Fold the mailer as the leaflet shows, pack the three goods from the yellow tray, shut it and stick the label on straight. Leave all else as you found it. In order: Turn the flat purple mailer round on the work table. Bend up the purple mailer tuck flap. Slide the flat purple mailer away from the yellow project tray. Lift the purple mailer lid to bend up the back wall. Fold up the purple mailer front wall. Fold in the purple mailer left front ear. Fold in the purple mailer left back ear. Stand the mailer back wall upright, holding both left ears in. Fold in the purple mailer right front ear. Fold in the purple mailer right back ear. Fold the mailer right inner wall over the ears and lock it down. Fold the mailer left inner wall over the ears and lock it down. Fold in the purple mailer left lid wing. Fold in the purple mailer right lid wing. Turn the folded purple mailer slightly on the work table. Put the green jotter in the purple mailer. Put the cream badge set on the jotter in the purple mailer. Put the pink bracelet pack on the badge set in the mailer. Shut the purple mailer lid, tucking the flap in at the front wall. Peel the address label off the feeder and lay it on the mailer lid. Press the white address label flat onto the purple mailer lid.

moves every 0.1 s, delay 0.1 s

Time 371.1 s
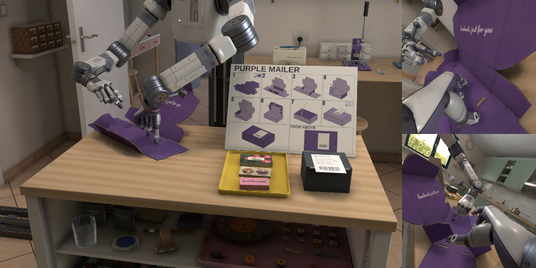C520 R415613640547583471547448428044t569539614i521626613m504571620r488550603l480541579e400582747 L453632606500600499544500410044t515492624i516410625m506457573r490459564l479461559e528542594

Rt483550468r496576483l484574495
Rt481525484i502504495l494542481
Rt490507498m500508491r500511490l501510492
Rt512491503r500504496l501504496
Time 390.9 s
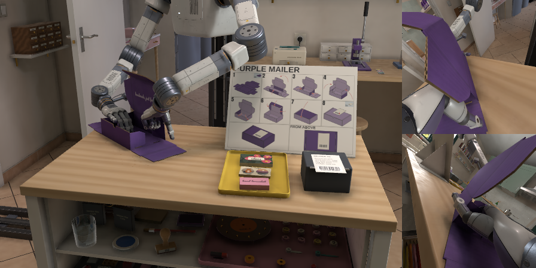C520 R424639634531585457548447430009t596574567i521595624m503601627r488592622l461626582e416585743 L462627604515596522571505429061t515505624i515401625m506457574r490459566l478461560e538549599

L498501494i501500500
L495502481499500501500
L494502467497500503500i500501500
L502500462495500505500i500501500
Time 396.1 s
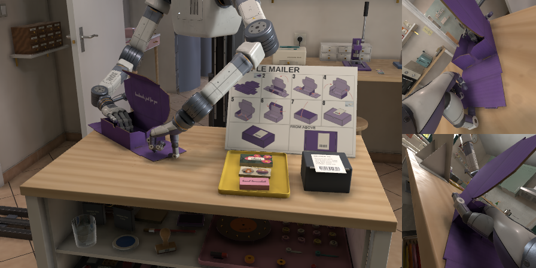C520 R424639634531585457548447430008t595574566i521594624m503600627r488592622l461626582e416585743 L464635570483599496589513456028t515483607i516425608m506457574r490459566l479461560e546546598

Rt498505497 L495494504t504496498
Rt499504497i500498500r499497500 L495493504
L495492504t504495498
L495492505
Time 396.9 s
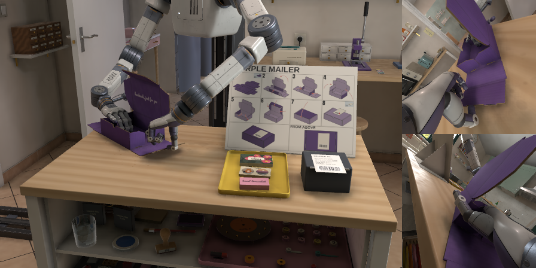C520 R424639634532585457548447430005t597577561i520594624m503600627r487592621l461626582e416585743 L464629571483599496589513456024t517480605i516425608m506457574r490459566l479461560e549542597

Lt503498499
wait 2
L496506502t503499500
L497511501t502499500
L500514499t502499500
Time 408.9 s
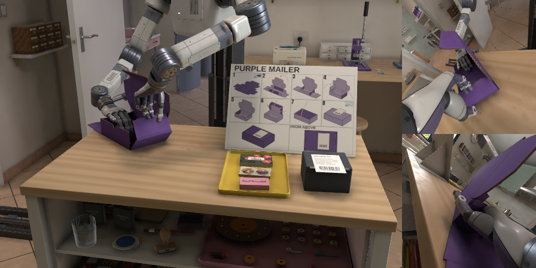C520 R424639634532585457548447430005t596577561i520594624m503600627r487592621l461626582e416585743 L456606587501600504563502423037t515479625i523427625m506426625r490459565l478461559e537530592

L485508517506500504500
L484514519508500506500
L486519517509500507500m500500501
L489522512508500506500m500501500e490518506
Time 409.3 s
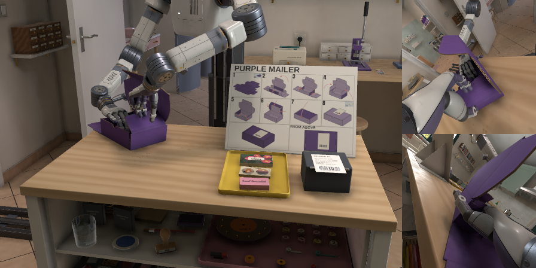C520 R424639634532585457548447430005t596577561i520594624m503600627r487592621l461626582e416585743 L450610595494599513563514423039t515479625i523427625m506424626r490460566l478461559e534536594

L493523507
L496522503
L497519501495500498500
L497519500489499496500m500501500
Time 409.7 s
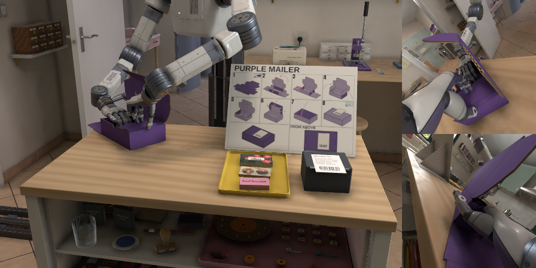C520 R424639635531585457548447430005t596577561i520594624m503600627r486592621l461626582e416585743 L447617598490598517562520424041t515482625i523427625m506424626r490460566l478461559e531540596

L497515500487499497500t500497499
L498513500487500498500m500501500
L499512500487500499500t500496499m500502500
L500512501486500498500t500495500i500501500
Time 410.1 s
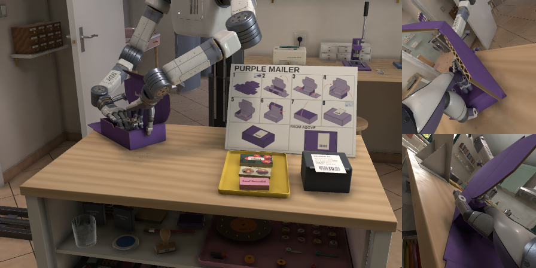C520 R424639634531585457548447430005t596577561i520594624m503600627r486591621l461626582e416585743 L447623598494600499563503422041t515482624i523427625m506426625r490460566l478461559e531538595

L500511500486500498500t500491499i500503500m500503499r500500498l501500499
L500510500487500498500t501492499r500500497l501500498e496489497
L499506499492500499500t501490498i500504499m500503499l501500497e495489497
Lt501490498i500504499m500503499r500500497e497495499
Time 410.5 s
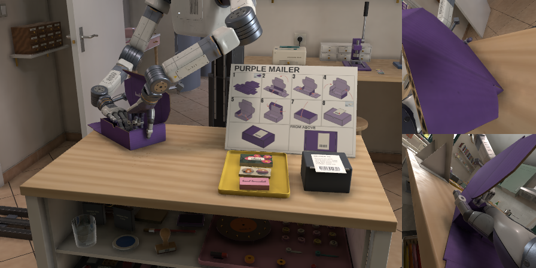C520 R424639634531585457548447430005t597577561i520594624m503600627r486591621l461626582e416585743 L447626598496598482563489423036t515479624i523428625m506428625r490460564l479461558e531535594

L499502499t501493499i500502500m500502500r500500497l500500498
Lt501495499i500501500m500500501l500500498
Lt500497500i500500501m500499501r500499498l500499498
Rt508492496i500498501m500506499r500505500 Lt500498500l500499499
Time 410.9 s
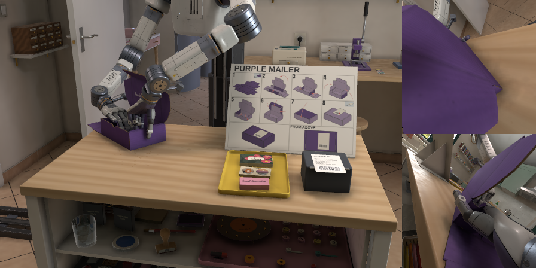C520 R424639634531585457548447430005t597577561i520594624m503600627r486591621l461626582e416585743 L447626598497598480563486424034t515478624i524429625m506430624r490460561l479460555e530534593

Rt509492493i500506499r500506499 Li500499500m500499500r500499501l500500501
Rt507494493i501506499m500506499r499506499 L499502499t501498500m500499500r500500502
Rt506492494i502506499m500506499r499506499 Lm500499500r500500502l501501502
Rt507487498i502506499m500506499r499506499 Lt501498500m500499500r500501502l501500502
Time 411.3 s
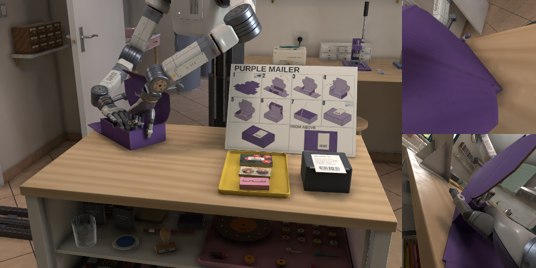C520 R424639634531585458548448430017t605570555i521598623m503606626r486597621l461626581e416585743 L447626598496598480563487424037t515480624i524428625m506429625r490459561l478460555e530534593

Rt507485503i501506499m501506499r500506499
Rt506485502i500506498m501506498r500506499 Lr500500502
Rt506485501i500506498m500506498r500506498 Lt500498500l500500501
Rt505485500i500506498m500506498r500506498
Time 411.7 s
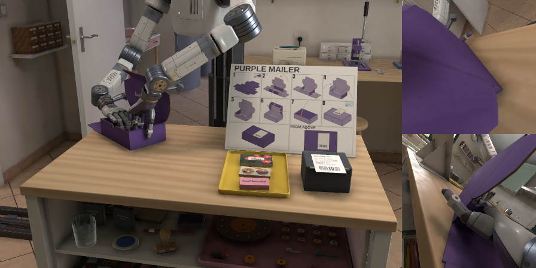C520 R424639634531586458548448429040t612554556i522606622m504613625r486604620l461626581e416585743 L447626598497598480563487424038t515480624i524428625m506428625r490460563l479460557e530534593

Rt504486499i500506498m500506498r499506498
Rt504486497i500506498m500506498r499506498
Rt503486495i500506498m500506498r499506498
Rt503487495i501506497m500506497r500506498
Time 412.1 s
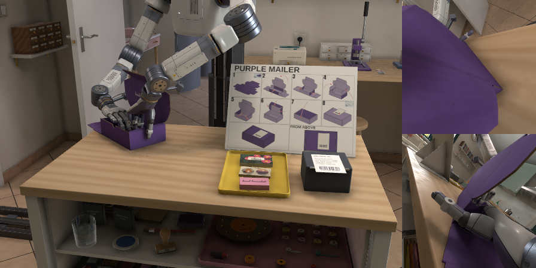C520 R424639634531586458548448429065t618537555i522613619m504621622r485612617l461626581e416585743 L447626598497598480563487424038t515480625i524428625m506428625r490459564l479460558e530534593

R499508502t502482492i501513493m500509496r499509496 L499502499499500500500t501496499i500502500m500501500
R498499502503501496500t501487494i501513492m500508497r499509496 L500505498495501500500t502485497i499507499m500506498r500500499
R497489502503501495500i501511492 L502508496491501500500t503474493i499512497m499511496r500500497l500500498
R495482502t500497499i501506495m500505498r500505498 L503507496492501502500t503469490i498515496m499513495
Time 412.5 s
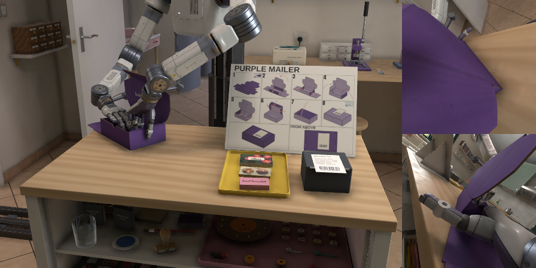C520 R424638635532586460547449428096t621517546i523628612m504632618r484623613l461626582e415584744 L448628597497597475562483424029t516475624i523431625m506431624r490459564l479460558e530533593

R493478504501500497500t500497501m500505497r500504499 L503504497494502504500t502476491i499513496r500500497l501500498
R493483507501500498500t499495505m500506497r501504499 L503502499t501481493i499514496m500510497r500500497l501499498
Rt499495507r501504498 L502502500499500501500i499514496m500511497l501499498
Rt499497507m500502499r500505498 Li498515496m500512497r500500497l500500498
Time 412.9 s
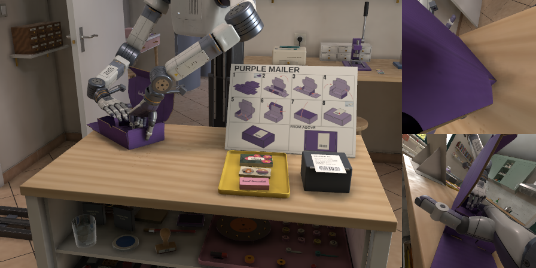C520 R421630637534585461545449427096t621512549i524633608m504639615r484629611l461626582e411583747 L448629596493595468562479424008t516462621i523438623m506439622r490459560l479460555e532532593

R500500499t499499506r500504498 L500502499t501481492i498514495m500511496l500500498
Rt499500504 Lt501480492i498514496m500511496r499499498l500500498
Lt502479491l500499498
R500500500 L500500500t502478491i498514495m499512495
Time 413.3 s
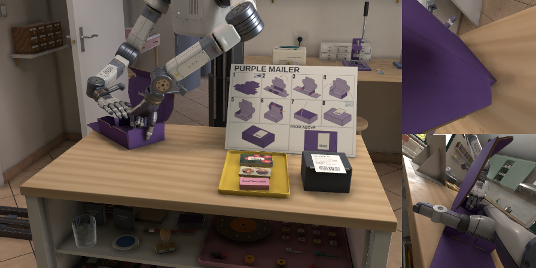C520 R421630637535585461545448427096t620510555i524633608m504639614r484633609l461626582e411583747 L448629596492594468562479424006t516462621i523441624m506441622r490459557l479460553e532532593

R497496502 L501501499t502478491i498514495m499512495r500499499l500499499
R494491505501499499500 L502501499499500501500
R491486509 L502502499t502477490i499515494m499513494r500499499
R489484511501499499500 L502502499500500501500
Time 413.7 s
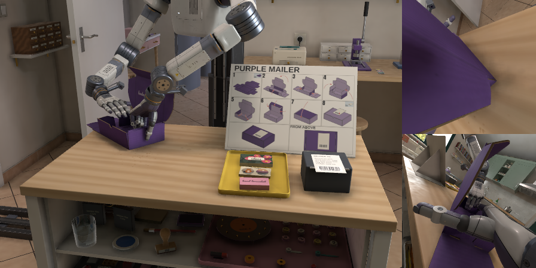C520 R420628638536585462545449427096t619510556i524633608m504639614r484633609l461626582e409582749 L449628596491594467562480425005t516461622i522442624m507442623r490458556l478458551e533532593

R488483512t500499500 L502501498503500502500
R487483512500499498500 L502501497505500503500
R488483512500499498500 L502501497505500504500
R488483512501499498500 L502500498505500505500
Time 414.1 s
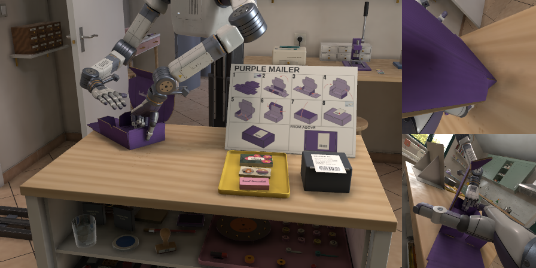C520 R414620643537585463545448427096t619509556i524633608m504639614r484633609l461626582e405579754 L449628595488595472563485424004t516461622i524442624m507442623r490457556l478458551e536534594

R492488508 L502500498506500504500
L501499497506500504500
R500500501 L500499498506500504500t501478491m498513493
L501499498506500503500
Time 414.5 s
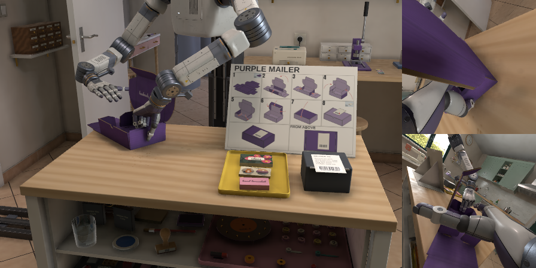C520 R412616646539585464545448427096t619509556i524633608m504639614r484633609l461626582e403578756 L449628595483596479563494423004t516461622i524442624m507442624r490457556l478458551e539537594

L500499499505500502500
R500500500
Lm500514492
hold
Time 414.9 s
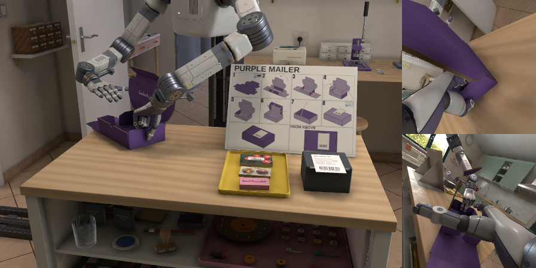C520 R411616646539585464545448427096t619509556i524633608m504639614r484633609l461626582e403578756 L449628595479597485564501423004t515461622i524442624m505442624r490457556l478458551e541540595

hold
hold
hold
R501499501 L501499502
R501499502
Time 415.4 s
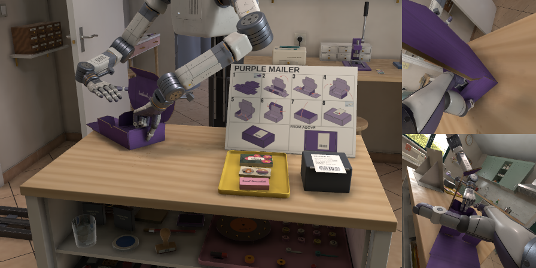C520 R411616646539585464545448427096t619509556i524633608m504639614r484633609l461626582e403578756 L449628595480597485564501423004t515461622i524442624m504442624r490457556l478458551e541540595

hold
L500499500
hold
Lm501515491
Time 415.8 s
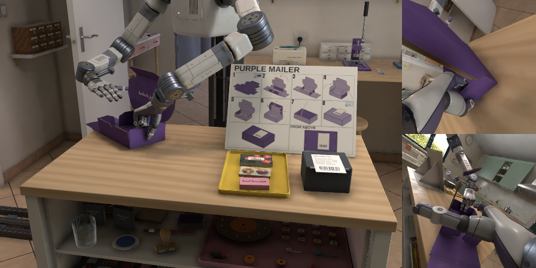C520 R412616647539585464545448427096t619509556i524633608m504639614r484633609l461626582e403578756 L450628595479597485564501423004t515461622i524442624m504442623r490457556l478458551e541539595

L499503499
L499506499499500500500
L499508500
L500510500
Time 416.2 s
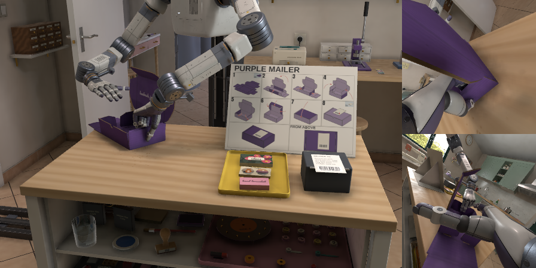C520 R412616647539585464545448427096t619509556i524633608m504639614r484633609l461626582e403578756 L449628595479596483564500423004t515461623i524443624m507443623r490457556l478458551e540540596

L500512500
L500515500
L501517500t504474487i497511495m498510495
L501518499
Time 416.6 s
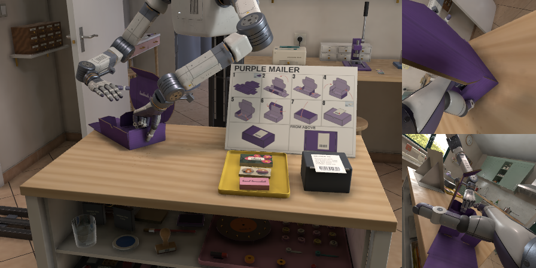C520 R412616647539585464545448427096t619509556i524633608m504639614r484633609l461626582e403578756 L449629595478596483564501423004t515462623i524444623m507444622r490457554l478458551e540541596

L501519499e494506502
hold
hold
L501520499501500498500
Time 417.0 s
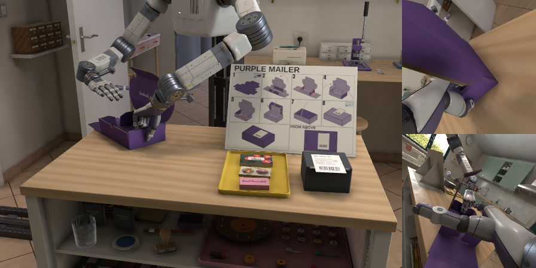C520 R412616647539585463545448427096t619509556i524633608m504639614r484633609l461626582e403578756 L449629595478596482564500423004t515462622i523444623m506443623r490457554l478458551e540540596

L501521499
L501522499
hold
L501522499
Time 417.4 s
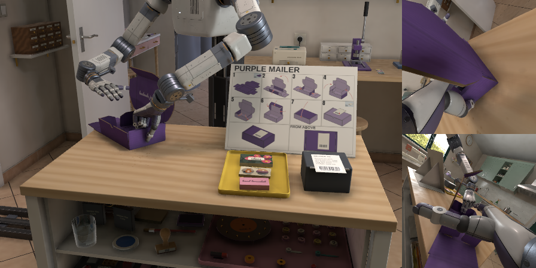C520 R412615647538585463545448427096t619509556i524633608m504639614r484633609l461626582e403578756 L449629595478596482564500423004t515462622i522444623m506443622r490457554l478458551e539540596

hold
hold
L501513499501500499500t502486495i499505498m500505498r500500501
L500505499500500500500t500499500i500500501m500501500
L499500500t500502500i500498500m500498500
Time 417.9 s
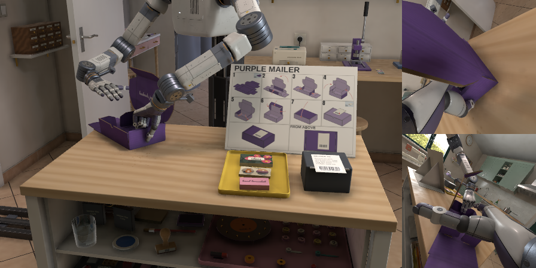C520 R412616647539585464545448427096t619509556i524633608m504639614r484633609l461626582e403578756 L449629595478596481563500423005t515462622i522443623m507443623r490457554l478458551e540540595

L499497499502500500500t500504500i500496500m500496500
L500492499506500500500t500512500i500488500m500489500r500501502l500501501
L501487499510500500500t500523501i501477501m500478501r500501504l500501503
L501486498512501500500t500519501i501483501m500482502r500502507l500501503
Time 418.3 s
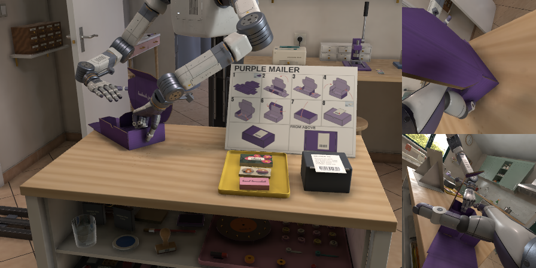C520 R412616647539585464545448427096t619509556i524633608m504639614r484633609l461626582e403578756 L449627595478597487563504423022t515471623i523434624m507435623r490457556l478459552e541540596

L500485498512501499500t500511501i501490501r500500505l501502505
L498479499509501494500r500500502l501500503
L496474500505501488500r500500502l500499503e483480493
L496476501504501485500r500500502l500500502
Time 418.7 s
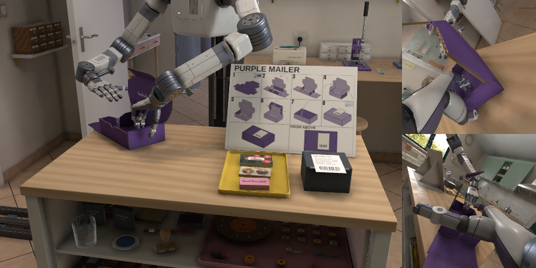C520 R412616646539585464545448427096t619509556i524633608m504639614r484633609l461626582e403578756 L449619595483598502563512423052t515486624i524420625m507420625r490458562l478460556e538537594

L496482501504501486500l500500502
L498490501503501491500r500500502
Ll501500501
hold
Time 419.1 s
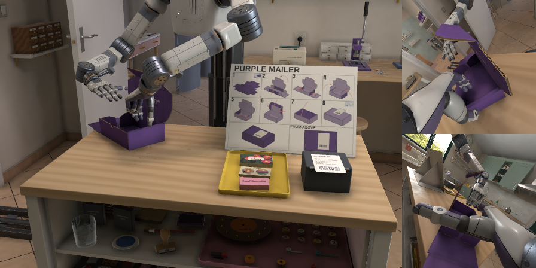C520 R412616647539585464545448427096t619509556i524633608m504639614r484633609l461626582e403578756 L448612595499600507563506423052t515487624i524420625m507420625r490458564l478460559e532533593

Lr500501501
Ll500501500
Lt500503501i500496501m500498501r500501501
Lt500511501i499488501m499492501r500503512l501502505
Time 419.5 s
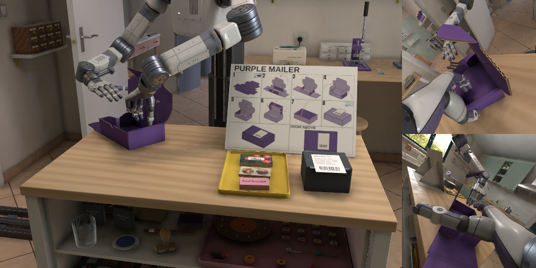C520 R412616647539585464545448427096t619509556i524633608m504639614r484633609l461626582e403578756 L448612595499600507563506423052t515487624i524420625m507420625r490459566l479461559e532533593

Lt500519500i498480500m498483501r498488541l501500525
Lt500521498i497481498m498478500r497461554l497477546
Lt500515498i498488498m498482499r497435540l491443540
Li499494498r499452516l493441518
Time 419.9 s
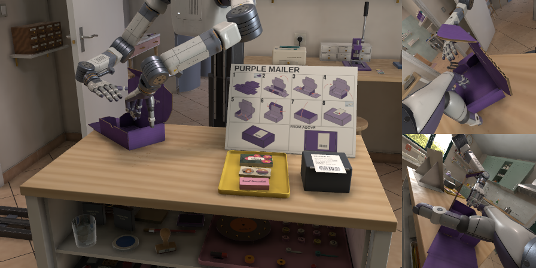C520 R412616647539585464545448427096t619509556i524633608m504639614r484633609l461626582e403578756 L448612595499600507563506423094t515508624i521398625m505400626r488438617l478452599e532533593

Lr501475500l495461497
Lr500488498l500484493
Ll500492496
hold
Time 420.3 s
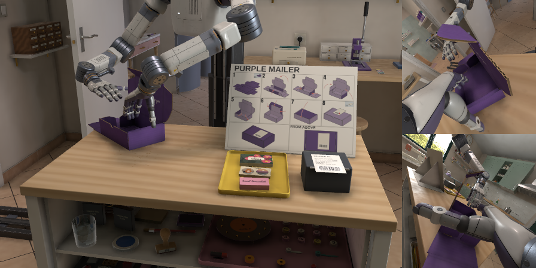C520 R412616647539585464545448427096t619509556i524633608m504639614r484633609l461626582e403578756 L448612595499600507563506423096t515512623i521394624m504394625r488396622l472400604e532533593

Rt496496510i499497503m500495503r500499500
Rt477485536i496489509m500465511r500481509l500495506
Rt449479553i493480513m501419494r503436508l504465523
Rt421483552i493477512m502416464r505413475l512428513
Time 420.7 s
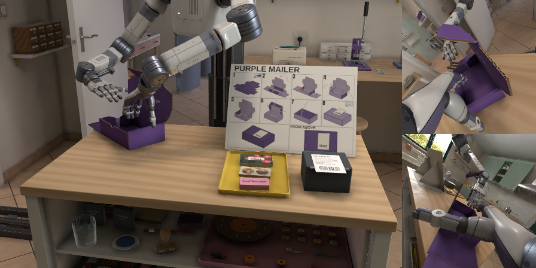C520 R412616647539585464545448427096t606498580i522626613m504616624r484621615l462622587e403578756 L448612595499600507563506423096t515512623i521394624m504394625r487393622l472396602e532533593

Rt423493532i495484508m502446451r505432452l516422476
Rm502483466r503472455l510450457
Rl506486465
Rt490501500m500500496r500499493l503499489
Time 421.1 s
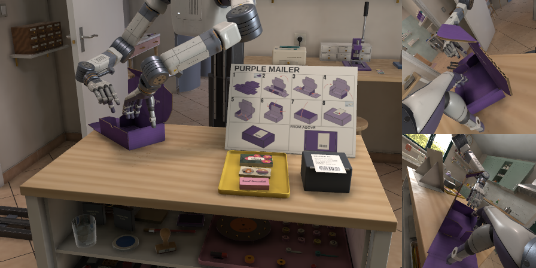C520 R412616647539585464545448427072t522487623i515605624m506544577r490540572l477538568e403578756 L448612595499600507563506423096t515512623i521394624m504394625r487393622l472396602e532533593

Rm500500498r500500495l501501496
Rr500500498l501500498
Rr500500499
Rr500501499l500500499
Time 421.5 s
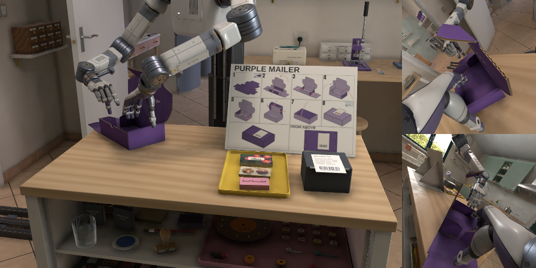C520 R412616647539585464545448427071t515488623i515604624m506543575r490540567l479539560e403578756 L448612595499600507563506423096t515512623i521394624m504394625r487393622l472396602e532533593

hold
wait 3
R489509507506507507500t500514501i500492501 L497505500498500497500t500488501i500513501m500508500r500508500l501506503
R478519514511514514500t500517500i499488501 L494510501497500494500t500484501i500517501m500512500r500512500l501509505
R472523518513517516500t500515497i500489500 L492512501496501493500t500486501i500514501m500512500r500511500
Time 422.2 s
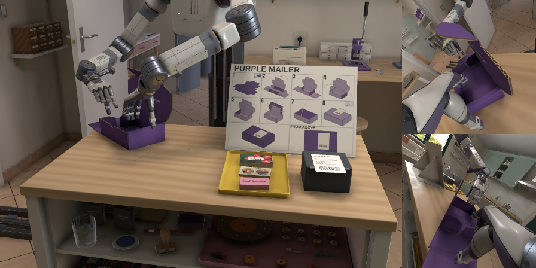C520 R408619648530589466543456421061t515495624i515598626m506543574r490540566l478539560e403577758 L448614595502600505563503423090t515505624i521402625m504398625r487398622l472399604e531533593

R472523518513517516500t500511491i500494498 L493512501496501493500t500494500m500512500r500511500l500506503
R472522517513517517500t501512484i500492489 L495514500497501495500t500495500i500505500m500505500r500510500l500508503
R475521515512516516500t501511486i501488482 L497518500498500497500m500505500r500504500l500505502
R485513509507510510500t500504492i501490485 L499521500499500498500t500496500i500501500m500501500r500503500l500505501
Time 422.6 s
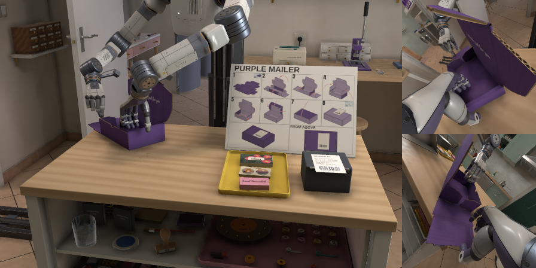C520 R394630657498598482527483405032t516515609i515581616m506543574r490540566l478539560e398572767 L445620595511599501562494422066t515493624i521414625m504411625r487413622l472410609e522535595

R495505504503504504500t500503497i501497492 L500522500t500487499i500505500m500505499e490510505
Ri499500500 L500521500t500496500i500503500m500501500l500501500e492509505
Rt500506499i500498501m500500499r500500499 L500519500t500502500i501500500m500502500
Rt500501500i500497499m500501500r500499500 L500516500i500497500
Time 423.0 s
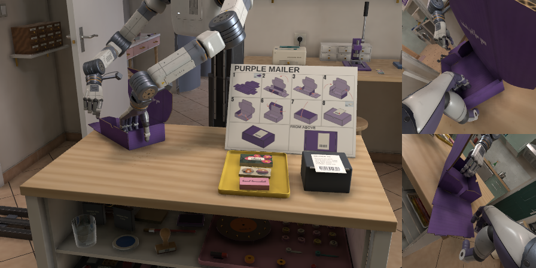C520 R392631658493599484524486404027t516519606i516578609m506543574r490540566l478539560e398572768 L445629595512599500562493422058t515488624i521417625m504414625r487414622l472412609e518540597

Rt500504499i501496498m500500499r500500499l501501499 L500514500i500498500
Rt501508498i502490496m500500497r500500497l501500497 L500515500t500502500
Rt500498500i500501500m500499500r500500501l501500500 L502520499
Ri500503501m500500501l500500501 L502521498m499497502r500499500
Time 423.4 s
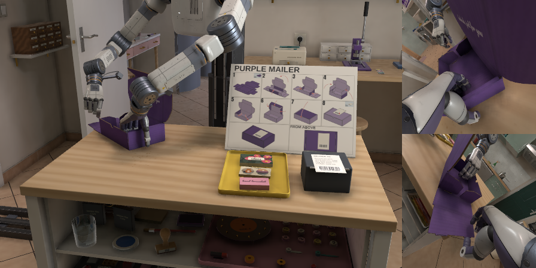C520 R393630658493598484525486404017t517524605i517570606m506544572r490540564l479539558e399572767 L444631596510600501562495422060t515491624i521416625m505417623r487415622l472412609e517542598

Rr500500502 Li500498501m499495503
hold
R497502497 Li499497501m498493504r500497500
R497503497 Li499496501m498492504
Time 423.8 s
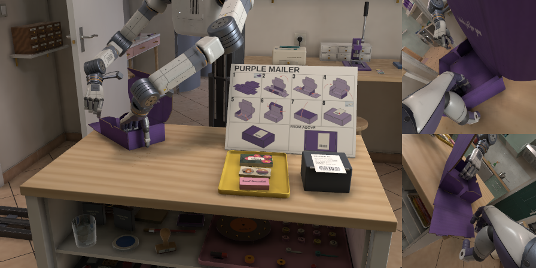C520 R393631658493598484525486404026t516518606i517575608m506544574r490540566l479539559e399572767 L444632596508600503562498422059t515492624i522417625m505419623r487414622l472412609e517544599

R497509494i499500500 Li499495501m497491504r500499500
R497516492 Lm497490504r500501500
R498516492 Li499494500m497489504
R499512494
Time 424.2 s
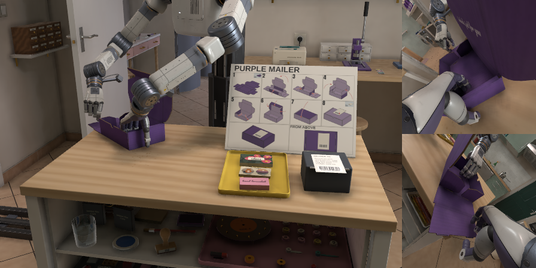C520 R393635657493598484525486404026t516518606i516575608m506544574r490540566l479539559e400574765 L444632596508600503562498422060t515492624i521417626m505418624r487414622l472412609e517544599

R500507493 Li499494500m497488504
R502504492 Li499494500m497488504
R502502491 Li499493500m497487504
R501502492 Lm497486505
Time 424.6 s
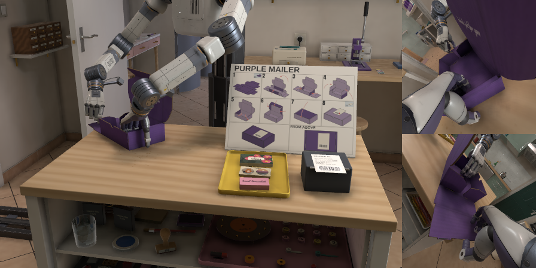C520 R394636655493598484525486404026t516518606i516575608m506544574r490540566l479539559e400575763 L445632596508600503562498422060t515492624i521416626m504418624r487414622l472412609e517544599

R500502493
Rt501502500 Li500493499m497485504
Lm497484504
Lm497483504
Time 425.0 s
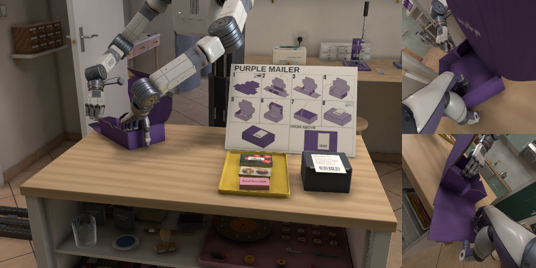C520 R394636654493598484525486404027t516517607i516575608m506544574r490540566l479539559e401575763 L444632596507600503562497422063t515492624i520410625m504419624r487414622l472412609e517544599

Rt501503499 Li500502500
R500500495 Li500505501m496482505
R501497494
R501495493t501503499 Li501504500m496481504
